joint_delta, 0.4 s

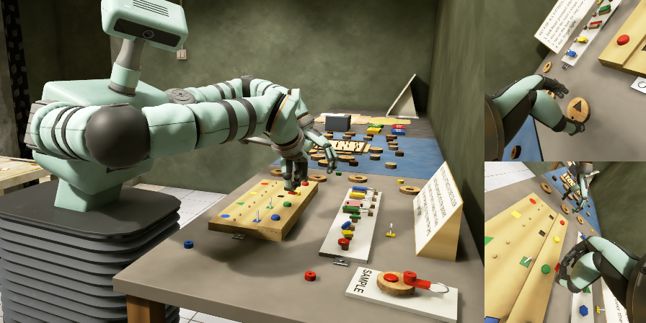R joints 104 57 -70 97 122 -65 2, 577 -37 860, 1 2 -100, 25 97 2, 0, tips 15 31 90, 16 44 92, 5 36 58. L joints 86 93 -62 121 90 -67 67, 564 278 837, 0 0 -100, -98 18 0, 60, tips 13 -3 104, 20 -76 105, 5 -76 105. Torso joints 91. Base. Camera 776 -846 1118, -36 91 -23, 93 37 1

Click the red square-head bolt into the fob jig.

R543356483445487513505500t501502499i501498499m500500500 L499500500500500501500501t500500500i500500500m500500500 B500500500
